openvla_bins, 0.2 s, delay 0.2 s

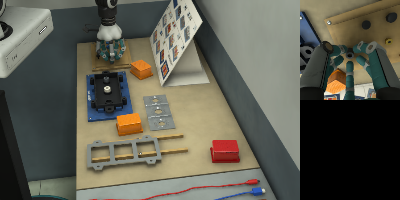R -161 -183 1783, 3 82 57, 88 -29 38, 31, tips 0 -23 146, 23 -7 146, 14 19 147, -14 19 147, -22 -7 147. Base. Camera 901, -3 -82 -57

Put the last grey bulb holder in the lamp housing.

128 128 128 128 128 128 42 128 130 128 126 129 128 126 126 128 129 126 128 130 129 128 128 128 128
